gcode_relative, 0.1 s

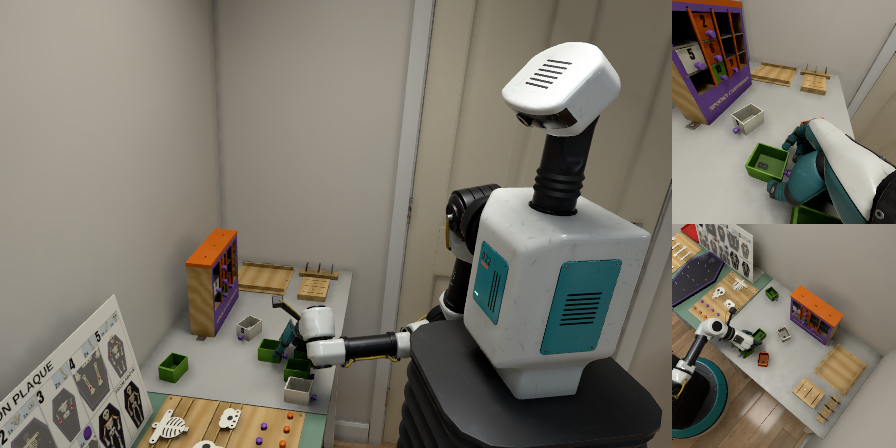R 365 -438 39, 50 -17 -85, -33 -94 0, 32, tips 15 14 124, 15 79 125, 6 44 74, -10 40 66, -21 39 60. Base. Camera 447 611 831, -18 -90 -39, -98 18 5

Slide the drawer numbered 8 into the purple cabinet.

G91 G1 X0.0 Y0.0 Z0.0 A0.0 B0.0 C0.0 S32.2
